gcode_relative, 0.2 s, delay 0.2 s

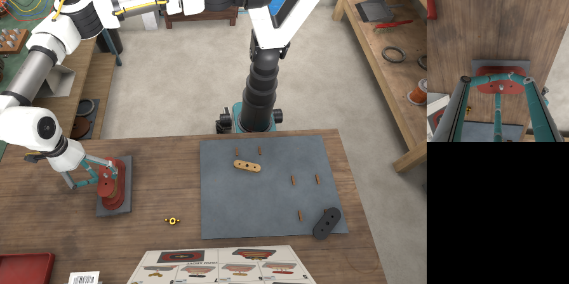R 486 -616 99, 1 3 -100, -89 45 1, 26, tips 0 -2 199, 4 4 200, -44 25 200. Base. Camera 800 -266 822, -49 1 -87, 8 100 -3

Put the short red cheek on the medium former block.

G91 G1 X0.3 Y-0.1 Z-7.3 A0.0 B-0.5 C0.0 S29.4
